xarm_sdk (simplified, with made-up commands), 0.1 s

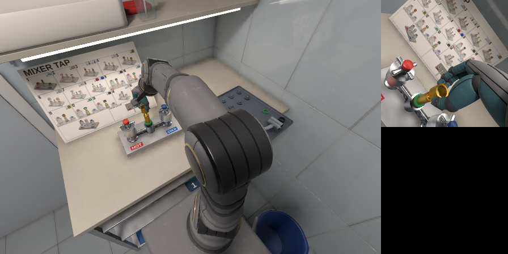R 481 -3 157, 0 1 -100, 99 16 1, 22, tips 12 21 104, 20 55 105, 6 56 105. Base. Head -34 50. Camera 3 115 592, 53 -36 -76, -56 -83 0
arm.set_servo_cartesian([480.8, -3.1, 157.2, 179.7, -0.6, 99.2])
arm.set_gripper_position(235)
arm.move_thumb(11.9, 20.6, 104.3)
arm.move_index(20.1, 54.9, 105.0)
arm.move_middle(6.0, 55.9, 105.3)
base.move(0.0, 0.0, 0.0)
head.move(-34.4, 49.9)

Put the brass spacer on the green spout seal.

arm.set_servo_cartesian([479.3, -3.1, 142.9, 179.5, -0.7, 99.2])
arm.set_gripper_position(74)
arm.move_thumb(12.5, 28.9, 102.4)
arm.move_index(19.3, 52.0, 104.3)
arm.move_middle(5.8, 51.1, 103.5)
base.move(0.0, 0.1, 0.0)
head.move(-34.5, 50.0)
